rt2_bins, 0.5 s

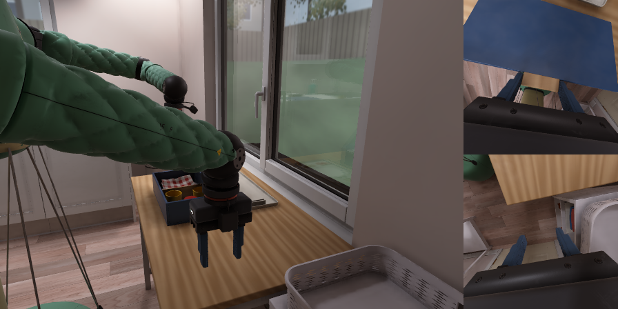R 583 -524 172, 0 0 -100, 99 11 -1, 60. L 561 100 253, -12 -1 -99, 8 -100 0, 70. Base. Camera 447 -1022 531, 29 92 -28, 95 -30 0

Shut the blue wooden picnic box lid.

0 128 128 128 128 128 128 117 82 124 56 130 112 128 102 128 128 128
